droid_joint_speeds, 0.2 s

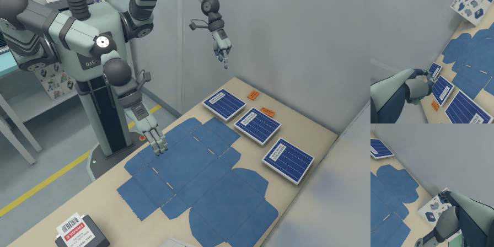R joints 143 -1 40 85 36 -22 -6, 581 -18 1144, -3 -1 -100, 99 11 -3, 81, tips 13 -31 89, 18 110 90, 3 111 90, -11 111 87. L joints 148 -5 -77 126 -68 -9 -29, 378 414 1123, 1 -1 -100, -100 -3 -1, 0, tips 28 -66 79, 24 -93 102, 4 -34 54, -9 -32 49. Torso joints 773. Base. Camera 991 -182 1710, -53 37 -76, 56 83 2

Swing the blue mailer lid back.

[-0.40, 0.14, -0.21, 0.14, -0.32, 0.42, -0.24, 0.00, 0.000, 0.000, 0.000, 0.000, 0.000, 0.000, 0.000, 0.000, 0.000, 0.000, 0.000, 0.000, -0.58, 0.10, 0.54, -0.13, 0.17, 0.82, 0.23, 1.00, 0.000, 0.000, 0.000, 0.000, 0.000, 0.000, 0.000, 0.000, 0.000, 0.000, 0.000, 0.000, 0.001, 0.000, 0.000, 0.00]
